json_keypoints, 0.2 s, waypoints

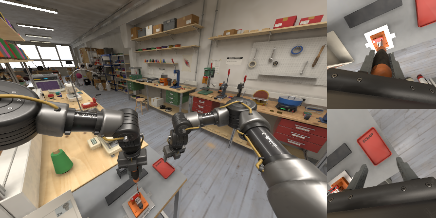R 560 -249 148, 31 0 -95, 1 -100 0, 69. L 489 -37 209, 1 0 -100, -19 -98 0, 33. Base. Camera 136 -34 672, 85 -33 -40, -36 -93 0
{"right": {"points": [522.5, -248.6, 261.7, 559.8, -204.1, 147.5, 560.2, -293.6, 147.9]}, "left": {"points": [488.3, -37.2, 328.9, 483.9, -62.8, 208.8, 493.8, -10.8, 209.0]}, "base": [0.0, 0.0, 0.000]}

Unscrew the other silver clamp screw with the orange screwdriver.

{"right": {"points": [524.0, -248.4, 261.5, 560.6, -203.7, 147.2, 561.2, -293.2, 147.5]}, "left": {"points": [488.3, -38.1, 327.0, 491.3, -47.4, 206.9, 484.7, -28.2, 207.0]}, "base": [0.8, 0.0, 0.000]}
